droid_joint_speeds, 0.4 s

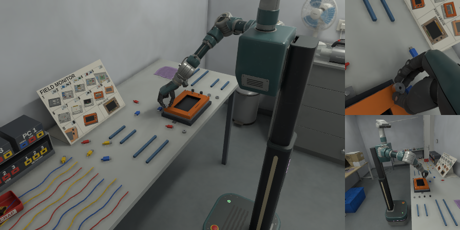R joints 82 37 -122 101 32 -30 67, 522 -46 871, 1 0 -100, 80 59 1, 14, tips 15 33 124, 24 61 125, 6 62 125, -9 40 61, -21 40 54. Torso joints 802. Base. Camera -195 1072 1715, 43 -70 -57, -86 -51 -2

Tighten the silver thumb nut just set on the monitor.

[-0.10, 0.00, 0.12, 0.04, -0.10, -0.26, 0.22, 1.00, 0.000, 0.000, 0.000, 0.000, 0.000, 0.000, 0.000, 0.000, 0.000, -0.001, 0.001, -0.006, -0.001, 0.000, -0.004, 0.000, 0.000, 0.000, 0.000]
